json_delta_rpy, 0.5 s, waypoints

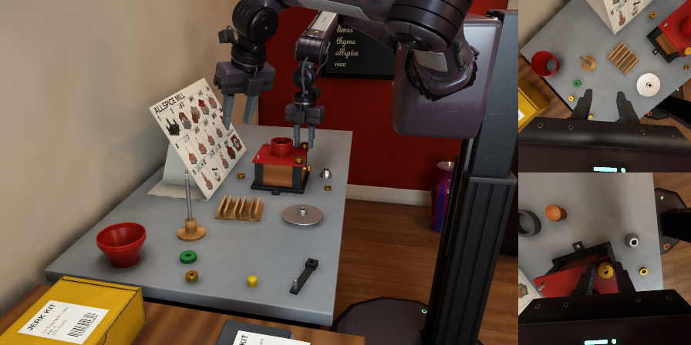R 378 -121 108, -1 1 -100, -97 24 1, 33. L 478 295 303, 24 -19 -95, -73 -68 -5, 40. Base. Camera 252 1127 553, 19 -90 -40, -98 -21 -1

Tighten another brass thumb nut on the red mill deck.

{"right": {"position": {"x": 0.6, "y": 0.7, "z": 0.2}, "rotation": {"roll": 0.6, "pitch": -0.6, "yaw": 67.6}}, "left": {"position": {"x": 0.0, "y": 0.4, "z": -0.2}}, "base": {"forward": 0.0, "left": 0.1, "turn_left": 0.0}}
